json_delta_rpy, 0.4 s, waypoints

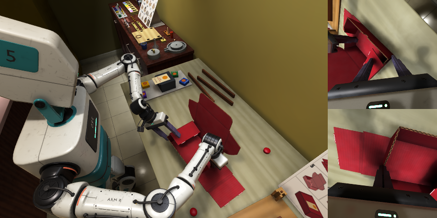R 613 -134 17, 16 7 -98, -38 92 1, 2. L 452 46 70, 51 -24 -83, -74 37 -56, 70. Base. Camera 382 -484 874, 6 67 -74, 97 -21 -11

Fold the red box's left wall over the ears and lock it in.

{"right": {"position": {"x": -0.4, "y": -1.3, "z": -15.3}, "rotation": {"roll": 0.1, "pitch": 0.5, "yaw": 0.7}, "grip": 0.00}, "left": {"position": {"x": 0.7, "y": 2.3, "z": 0.9}, "rotation": {"roll": -3.3, "pitch": -6.7, "yaw": 0.4}, "grip": 0.54}}
